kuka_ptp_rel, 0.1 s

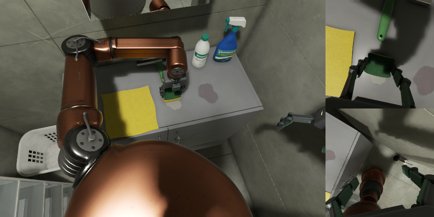R joints 88 83 -63 129 109 -93 68, 480 -270 235, 0 0 -100, 0 -100 0, 138. L joints 62 64 -59 108 -105 89 -80, 504 238 34, 7 7 -99, 69 -72 0, 78. Torso joints 361. Camera 95 32 820, 36 23 -91, 53 -84 0

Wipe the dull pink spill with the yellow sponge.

L: PTP_REL {A1 0.12, A2 -0.50, A3 -0.12, A4 0.76, A5 -0.18, A6 0.34, A7 1.17}
L: GRIP(77.1)
